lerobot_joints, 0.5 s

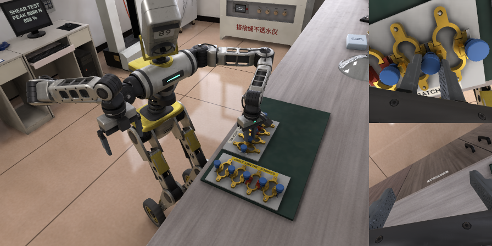R joints 12 116 13 117 -55 100 -150, 292 -362 297, 0 0 -100, 0 100 0, 110. L joints 89 40 -96 106 -93 84 50, 424 147 59, 0 0 -100, -28 -96 0, 26. Torso joints 356. Base. Camera 934 -607 881, -61 48 -63, 66 74 -8
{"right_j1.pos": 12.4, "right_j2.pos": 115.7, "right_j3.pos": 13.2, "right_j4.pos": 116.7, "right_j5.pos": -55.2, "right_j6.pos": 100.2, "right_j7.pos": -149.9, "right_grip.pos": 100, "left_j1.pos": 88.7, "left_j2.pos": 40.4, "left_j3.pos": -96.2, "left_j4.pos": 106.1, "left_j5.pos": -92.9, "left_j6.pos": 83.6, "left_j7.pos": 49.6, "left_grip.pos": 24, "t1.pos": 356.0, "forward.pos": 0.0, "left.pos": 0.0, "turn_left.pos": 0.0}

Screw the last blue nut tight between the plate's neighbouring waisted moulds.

{"right_j1.pos": 12.5, "right_j2.pos": 115.0, "right_j3.pos": 12.6, "right_j4.pos": 117.4, "right_j5.pos": -55.9, "right_j6.pos": 99.8, "right_j7.pos": -149.5, "right_grip.pos": 100, "left_j1.pos": 88.4, "left_j2.pos": 40.3, "left_j3.pos": -96.8, "left_j4.pos": 106.0, "left_j5.pos": -93.4, "left_j6.pos": 82.9, "left_j7.pos": -17.8, "left_grip.pos": 0, "t1.pos": 361.0, "forward.pos": 0.0, "left.pos": 0.0, "turn_left.pos": 0.0}
